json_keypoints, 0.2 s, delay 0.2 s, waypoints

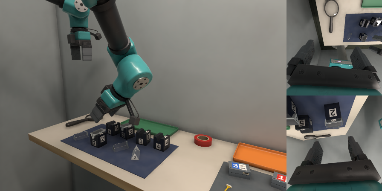R 586 19 117, -21 64 -74, -95 -30 1, 66. L 643 273 298, 0 0 -100, 0 -100 0, 94. Camera 270 -516 316, 67 71 -22, 73 -68 0
{"right": {"points": [611.9, -57.4, 206.1, 627.3, 32.5, 117.0, 545.4, 6.3, 117.9]}, "left": {"points": [642.5, 273.2, 417.6, 642.4, 215.9, 297.7, 642.6, 329.9, 297.4]}}

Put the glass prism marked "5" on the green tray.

{"right": {"points": [601.4, -56.7, 191.6, 625.3, 36.4, 107.9, 541.1, 18.8, 108.5]}, "left": {"points": [642.4, 273.4, 417.6, 642.4, 216.1, 297.7, 642.6, 330.1, 297.4]}}
